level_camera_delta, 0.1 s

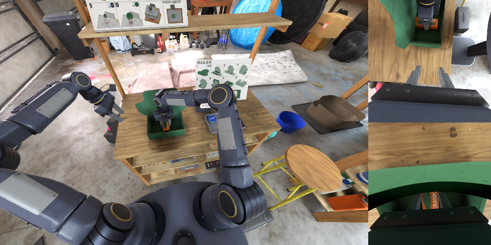R -118 641 489, -1 100 0, 98 1 19, 40. L -328 480 421, 34 94 6, 19 0 -98, 46. Base. Head -12 52. Camera 1560, 0 79 62, 100 0 0

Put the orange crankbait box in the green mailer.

R500514500500500500492 L500500500500500500500
